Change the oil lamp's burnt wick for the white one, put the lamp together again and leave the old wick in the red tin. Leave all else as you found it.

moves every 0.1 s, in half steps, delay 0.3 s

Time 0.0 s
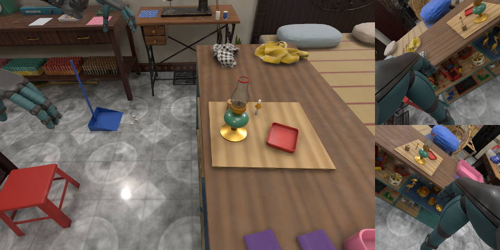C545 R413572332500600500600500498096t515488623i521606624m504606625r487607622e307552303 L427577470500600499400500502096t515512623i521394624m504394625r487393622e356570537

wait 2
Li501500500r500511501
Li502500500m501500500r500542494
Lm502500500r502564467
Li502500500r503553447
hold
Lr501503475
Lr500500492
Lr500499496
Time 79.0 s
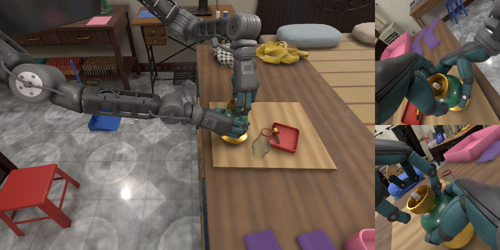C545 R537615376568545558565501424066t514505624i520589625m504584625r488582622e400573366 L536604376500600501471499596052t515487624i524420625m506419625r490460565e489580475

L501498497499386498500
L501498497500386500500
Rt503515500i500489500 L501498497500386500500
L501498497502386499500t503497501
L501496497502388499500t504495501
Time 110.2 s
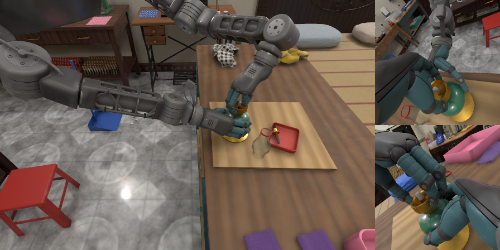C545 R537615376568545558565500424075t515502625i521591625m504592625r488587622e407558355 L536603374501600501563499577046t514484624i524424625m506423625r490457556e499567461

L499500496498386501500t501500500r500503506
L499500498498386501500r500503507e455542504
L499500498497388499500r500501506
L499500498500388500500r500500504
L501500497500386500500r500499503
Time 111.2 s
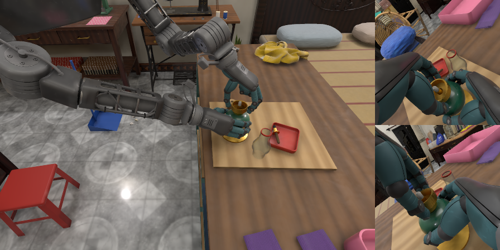C545 R537615376568545558565500424075t515502625i521591625m504592625r488587622e407558355 L537603375500600499401500517051t515487624i523421625m506421625r490460566e478586455

L499496498501396502500e475448392
L501496497500404500500e452440381
L494500496503430501500e451444403
L490502495503468503500t500499500
L496500500
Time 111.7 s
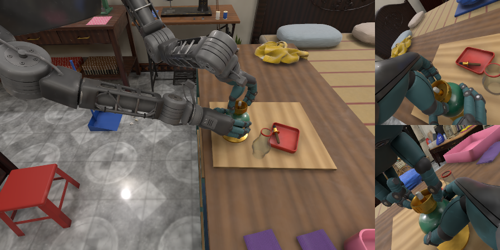C545 R537615376568545558565500424075t515502625i521591625m504592625r488587622e407558354 L538603375501600499433499426051t515487624i523421625m506421625r490459566e469575426

hold
hold
hold
Rt502512501i499493501m500494501 L500500500500504500500t500495500i500505500m500505500
L500500500500512500500e500512513
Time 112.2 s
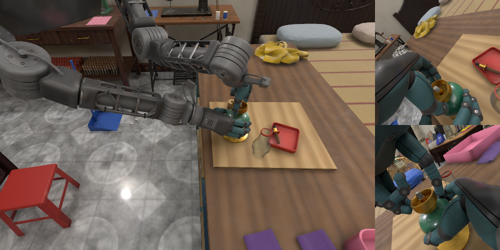C545 R537615376568545558565500424075t515502625i521591625m504592625r488587622e407558354 L537603374500600500452500412051t515486624i523420625m506421625r490459566e467571420

L500502500500534500500t500495500m500505500e510530539
L502502499500560500500t500496500i500499500m500500499e524546570
L500502500500586500500t500498500i500501500m500502500e526556593
L500504500500604500500t501492499i500504500m500505499r500500498
L500504500500612500500t501486497i500507499m500508498r500500497e526546610
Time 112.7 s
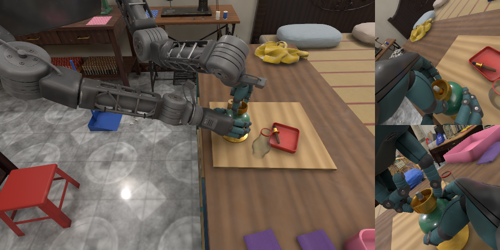C545 R537615375568545558565500424075t515502625i521591626m503592626r488587622e407558355 L537603374500600500437500422044t515483625i523424625m506424626r490459566e469576428

L500502500500612500500t500484497i500508499m500508498e542528614
L500502500501612502500t500484497i499508499m500509498r500500497
L500504500501612502500r500500497
L500504500500612500500
L498504501500612500500t501484497r500500497
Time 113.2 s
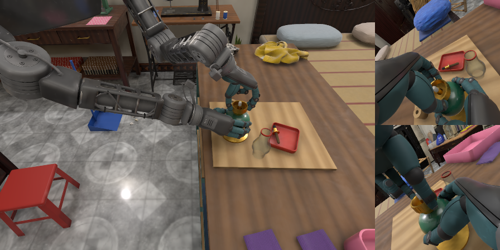C545 R537615376568545558565500424075t515502625i521592626m503592626r488587622e407558354 L537603374500600500400500508041t515481624i524425625m506425625r490459563e477586456

L500504500499612503500
L501504502500612504500
L501502502499612503500r500499498
L500502500501612502500
Rt500512500m501494499 L502502499501612502500
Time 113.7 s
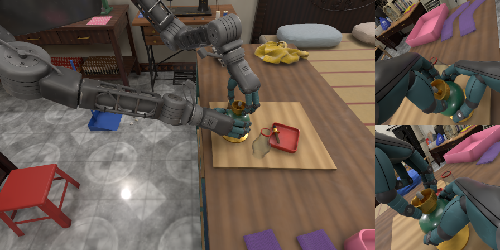C545 R537615376568545558565500424075t515502625i521592626m503592626r488587622e406558354 L536603374501600501448500585041t514481624i523425625m506425625r490459559e486583470

L502502499501614502500t502483497r500499498
L500502500501614502500
L500500500501608502500
L498500501501586502500
L498498501502560499500
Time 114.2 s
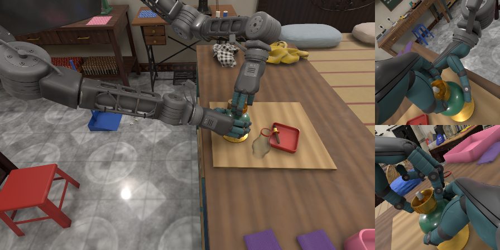C545 R537615376568545558565500424075t515502625i521592626m503592625r488587622e407558355 L537603374501600500557500582041t516482624i523426625m506426625r490458556e500566458

L498498501502532499500
hold
hold
Rt501517500i499490500m501493500 L499500498500492500500t499487498i500505499m500506499r500499500
Rt502533497i499482499m501488499 L499500498500478500500t500496500i500502500m500502500r500499500
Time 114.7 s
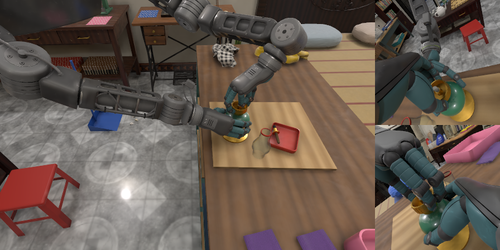C545 R537615376568545558565500424075t514502625i521591626m504592625r488587622e407558355 L536603374500600499593500538041t516482624i523426625m506426625r490458556e502555445

Rt504546492i499474498m501484499 L499502498500444500500t500501500i500499500m500499500r500501500
Rt504546492m501483499 L499502498500408500500t501503500i499496500m500497500r500501500
Rt504547490i499471497m501481498r500498500 L499502503500392500500t501504500i500495500m500495500
Rm501480498 L501502502500388500500i500496500
L501502497498386501500t500502500r500500502
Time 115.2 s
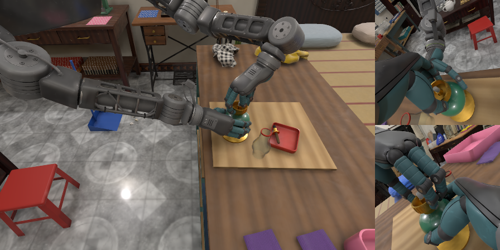C545 R537615376568545558565500424073t515504625i521591626m503592625r488587622e407558354 L536603374500600500578500563044t515484625i524425625m506425625r490458556e501564456

L499500498498386501500t499500500r500501505e458552554
L497500499498388501500r500501507
L499500498498388501500
L499500498500388500500r500501505e453538477
L499498498499386498500r500501504
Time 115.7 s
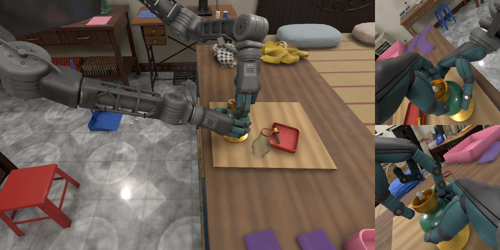C545 R537615376568545558565500424071t516506625i522591626m503592626r488585622e407558355 L537604374500600501485499599051t516487625i523421625m506420625r490459559e491578473

L499500496499386498500
Rt501545490m502480497 L499500498500386500500
L499498498500386500500
L499498498502386499500
L499500498503388501500
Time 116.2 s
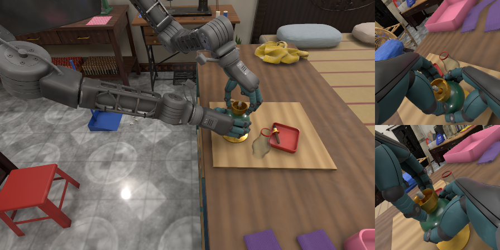C545 R537615376568545558565500424070t517506625i522591626m503592626r488585622e407558355 L537604374500600499407500537051t515487625i523421625m506420625r490460566e479586460

Rt499545490 L497498497501390502500e489454395
L499496498501396502500e477446393
L501494497500404500500e451438380
L492500496503430501500e451446403
L490504495503468501500t500499500
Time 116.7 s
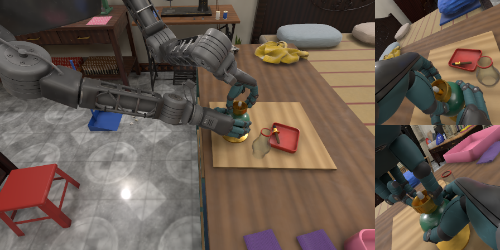C545 R537615376568545558565500424071t517506625i522591626m503592625r488585622e407558355 L537603374500600499421499439051t515487625i523421625m506420625r490460566e473578432

hold
hold
Rt498545490m503480498
hold
Lt500495500i500505500m500505500
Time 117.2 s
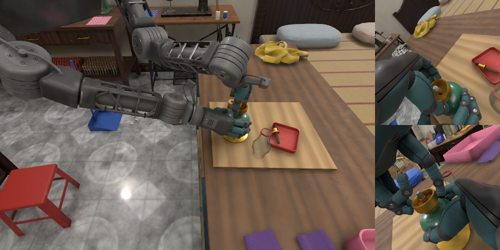C545 R537615376568545558565501424071t517505625i522591626m503592625r488585622e407558355 L537603374500600499452500412051t515487625i523421625m506420625r490460566e467571420

L498500501501504502500
L500500500501514502500t500495500i500505500m500505500e503512514
Rt497545490 L502500499500546500500t500499500i501500500m500501500e518538553
L502502499500582500500t500493499i500504499m500503499r500500499e530560593
L498504501502604499500t501485497i499507499m500507498r500500497
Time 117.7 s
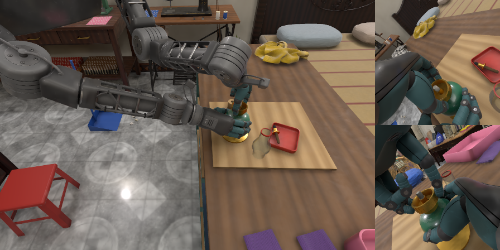C545 R537615376568545558565501424071t517505625i522590626m504592626r488585622e407558354 L537603374500600500448500415044t515483625i524424626m506424626r490460566e467572421

L497504499502612499500t501479495i499510498m500510497e516554605
L497504499500614500500r500500497e534536615
L501504502501614502500t500480495i499511498m500511497r500500497e545518616
L500504500501614502500t500480496
Rt496545490 L500504500501612502500r500500497
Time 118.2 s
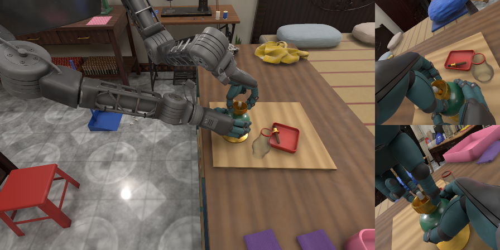C545 R537615376568545558565501424071t517505625i522590626m504592626r488585622e407557355 L537603374501600500401501488040t516481624i524426625m506425625r490460563e474585448

L500504500499612503500i499509499r500500497
L500504500499614503500
L501504502499614503500r500499498
L500504500499612503500
L500504500501612502500
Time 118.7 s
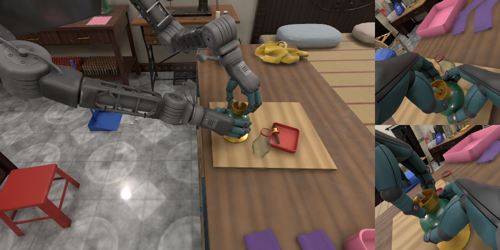C545 R537615376568545558565501424071t516505625i522590626m504592626r488585622e407557355 L537603374500600501441500580040t515482624i524427625m506425625r490460559e485583469

L500502500501612502500r500499499
L500502500499614503500
L500502500499614503500
L500500500500608500500t496479495m500509498r500499499
L500500500500594500500t491480495i499509498
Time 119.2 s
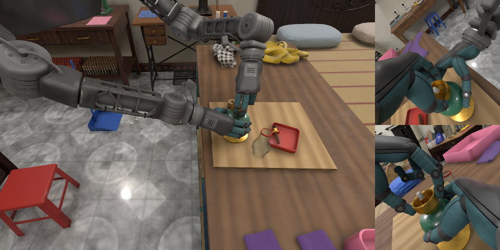C545 R537615376568545558565501424071t516505625i522590626m504592626r488585622e407557355 L537603374501600501529499596040t517482624i524427625m506426625r490458557e496573468

L500498500501558502500t487481495
R497500503
Rt495545490m502479497 L502498495500506500500t485485496m501512496
hold
Lt485486496i500506499
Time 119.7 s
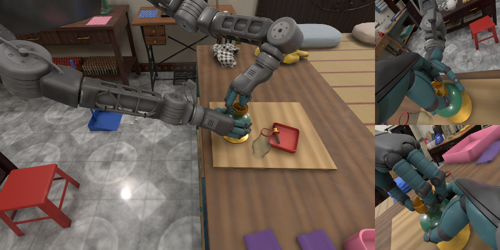C545 R537615375568545557564501423071t516506625i522591625m504593626r488585622e407557355 L536604374500600501587500550035t523477624i523429625m505425625r490457556e502558449

Rt495541492i498474498m503482498 Lt493490498i500504499m500510498
Rt493532495i498479499m503484498 L502496495t497496500i500501500m500503500
Rt492525497i499482500m503486499 L502494495497498499500t501501500i499498500m500499500
Rt492521498i499485500m502487499 L502486495497492499500t500503500i499496500m500497500
Rt492518498i499486500m502488499 L500478496500486500500t499505500i499495500m500495500
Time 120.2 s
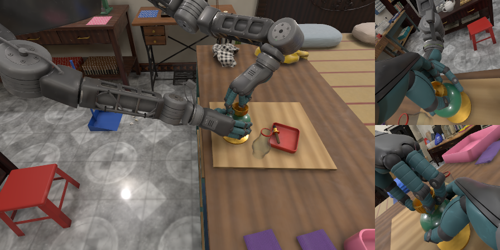C545 R537615375568545557564501423072t515506625i521592625m505594626r488585622e407557355 L536604374500600501587500549034t523477624i524430625m506424626r490457556e502558448

Rt493516499i498488500 L500468496500476500500t494510500i500490500m500492499r500502504
Rt494515499i498487500m502487499 L499466498500468500500t492511500i500490500m500495499r500501505
Rt494514499i498488500m502488499 L502468499500464500500t493507500i500494500m500499499r500500506
Rt495514500i499489501m501489500 L505472492498462501500t496502500m500501500r500501506
Ri499490501 L511484479498462501500r500501505
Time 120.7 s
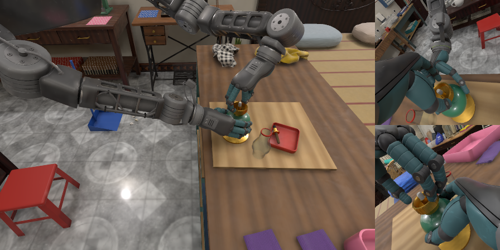C545 R537614375568545558565501424073t513504624i522591625m505593625r488585622e407557355 L536598373501600500578500563054t519487624i523419625m506416625r490459559e502560453

Rt496514500m501490500 L520496467501464502500
Rt496514500i498491500 L526506456501464502500
L532512450500464500500
Rt497513500 L534520447499464498500
L534522447499464498500
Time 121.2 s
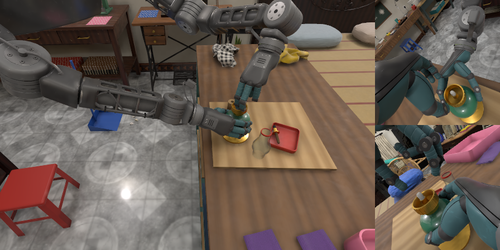C545 R537614375568545558565501424073t513504624i522591626m505592626r488585622e407557355 L541594367499600500552500585057t515489624i523417625m506417625r490459565e502561452

Rt498513500 L529522453499464498500
L523520459499464498500
L519518470499472498500
L513514478499480498500
L507508489
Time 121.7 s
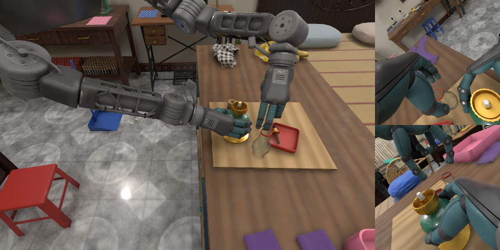C545 R537614375568545558565500424073t514504624i522591626m505592626r488585622e407557355 L549599353500600500521500598056t515489624i523417625m506417625r490459566e500557443

hold
Rt499513500m500491499
hold
hold
L498500501
L500506500t500495500i500505500m500505500
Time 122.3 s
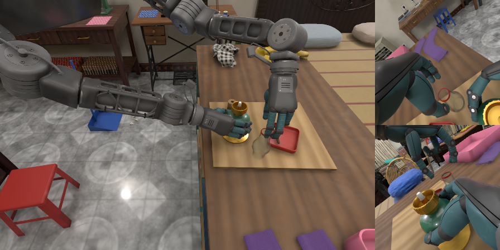C545 R537614375568545558565500424073t514503624i522591626m504592626r488585622e407557355 L552601350501600500512500599056t515489624i523417625m506417625r490459566e499557441

L502514499
L502526499t500495500i500505500
L502536499t500496500i500505500m500505500
L500538500t500496500i500505500m500505500
L500532500
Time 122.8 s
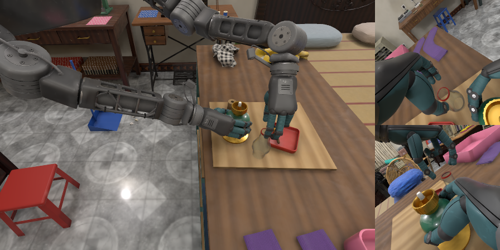C545 R537615375568545558565500424073t515503624i521591626m504592625r488585622e407558355 L552604350501600500512500599048t515485624i523422625m506422625r490459566e499556440

L498520501t499496500i500504500m500504500
L498510501t499496500i500504500m500504500
Li500504500m500504500
Lt500496500i500504500m500504500
Lt500496500i500504500m500504500
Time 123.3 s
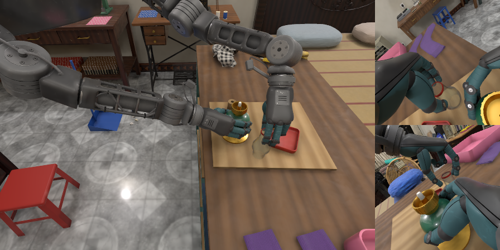C545 R537615375568545558565500424073t515503624i521591626m504592625r488585622e407558355 L552611350500600500512500599036t515479624i523428625m506428625r490459566e498557439

Lt500496500i500504500m500504500
Lt500496500i500504500m500504500
Lt500501500i500499500m500504500
Rt500513500 Lt500499500i501500500m501500500
L499492503t501495499i500502499m500501499
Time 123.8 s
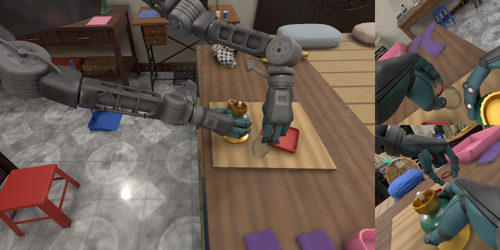C545 R537615375568545558565500424073t515503624i521591626m504592625r488585622e407558355 L552611350501600500512500599027t515475624i523433625m506434625r490459566e498557439

L499478503501498502500t501490498i500504499m500502499r500500497
L499456503t501494499i499503500m500502499
L497434503500496500500t500494499r500500497
L494416507t500494499i499504499m500503499r500500497
L488410515500496500500t500493499m500504499
L483408523500494500500t501492499i500505499m500505499r500500497
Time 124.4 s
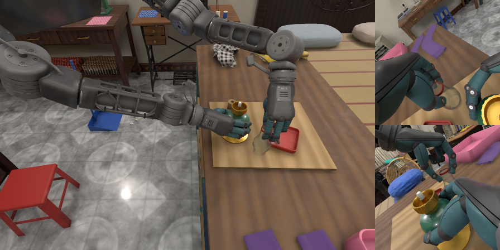C545 R537615375568545558565500424073t516503624i521591626m504592625r488585622e407558355 L552604350500600500511500599025t515474624i524433625m506434625r490459563e499557441

L478412532501492502500t501491498r500500497
L470418541501492502500t501489497i499505499
L464428552500494500500t501488497i499506498m499505498r500499498
L457448563500496500500m499506498r500499498
L453472569501496502500
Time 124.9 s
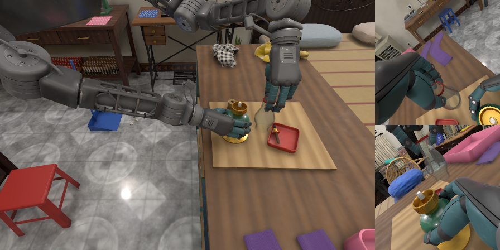C545 R537615375568545558565500424073t516503624i521591626m504592625r488585622e407558355 L548580356500600500505500600024t515474625i524434626m507435625r490459559e503558450

L458498560r500499499
Rt498513500 L471518543501498502500
L485522523
L494514507
hold
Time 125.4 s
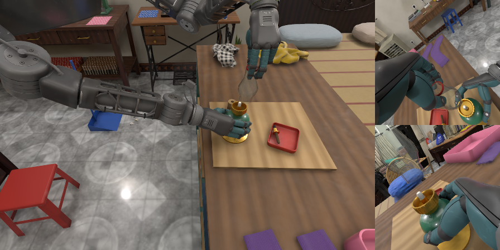C545 R537615375568545558565500424073t516503624i521591626m504592625r488585622e407558355 L537571372501600500501500600023t515473624i524434625m506435625r490458556e502565465

hold
hold
L503502501499500503500
L504504500
L504504500499500503500
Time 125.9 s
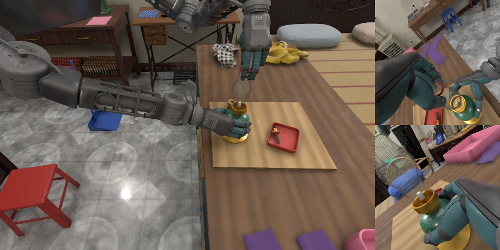C545 R537615375568545558565500424073t515503624i521591626m504592625r488585622e407558355 L536573373500600500501500600023t515473624i524434625m506435625r490458556e501566466

L504506500499500503500
L504510500
L502516499
L500518500
L498518501
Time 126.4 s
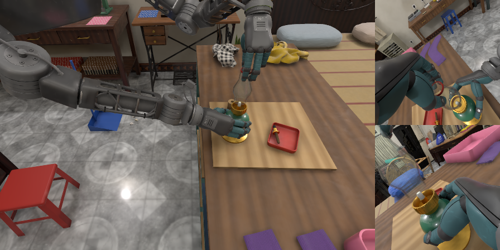C545 R537615375568545558565500424073t515503624i521590626m504592625r488585622e407558355 L537575373498600499501501600023t515473624i524434625m506435625r490458556e501566466

L501518502
L500518500
L500516500
L498512501
L500508500
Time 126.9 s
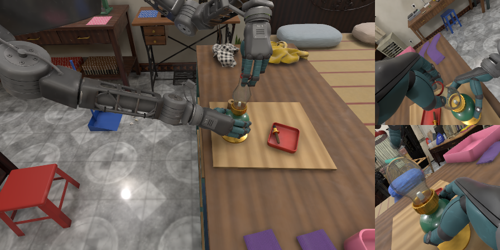C545 R537615376568545558565500424073t515503624i521590626m504592625r488585622e407558355 L537579373498600499501501600023t515473624i524434625m506435625r490458556e500568467

L500504500
hold
hold
Rt499507500i500496500m501496500
Rt500499500i500499500m500499500
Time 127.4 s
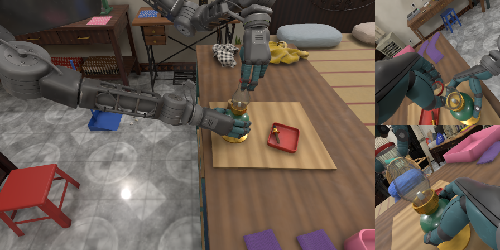C545 R537615376568545558565500424075t516502624i521591625m504593625r488585622e407558355 L537582373498600499501501600023t515473624i524434625m506435625r490458556e500568468

Rt500498500i500502500m500502500r500502500
Rt500496500i500504500m500504500r500505500
Rt500493500i500507500m500507500r500513500
Rt500494500i500506500m500507500
Rm500503500 Lt500489498r499499499
Ri499500500m500499500 L500500500
Rm500498500r500501500
Ri500499500
hold
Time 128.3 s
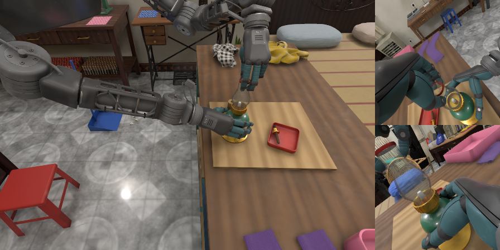C545 R537615376568545558565500424090t515495624i521599625m504600625r488598622e407558355 L537582373498600499501501600023t515474624i524434625m506436625r490457556e500568468

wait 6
R501500502
hold
hold
hold
Rt500505500i500495500m500495500r500495500
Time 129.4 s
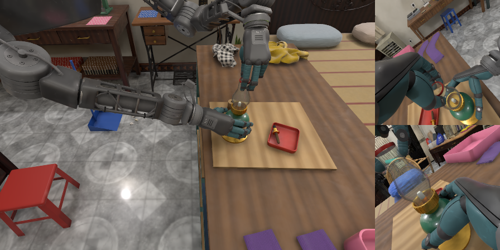C545 R537615376568545558565500424089t515495624i521598625m504598625r488599622e407558355 L537582373498600499501501600023t514474625i524435625m506436625r489457555e500568468

hold
Rt500505500i500495500m500495500
Rt500505500i500495500m500495500r500495500
Rt500505500i500495500m500501500r500495500
Rt500505500i500501500m500501500r500495500
Rt500501500i500499500m500499500r500496500
Rt500506501i500495501m500497500
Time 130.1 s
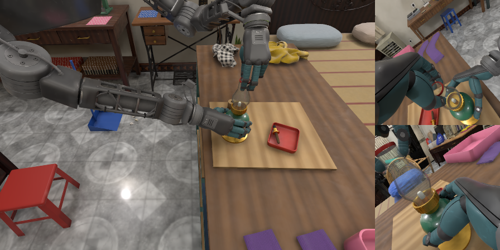C545 R537615376568545558565500424076t515502624i521592625m504593625r488592622e407558355 L537582373498600499501501600023t514474625i524435625m506435625r489457555e500568468

Rt500511501i499490501m500495500
Rt500514500i499489500m500494499
Rt500514500m500495500
hold
hold
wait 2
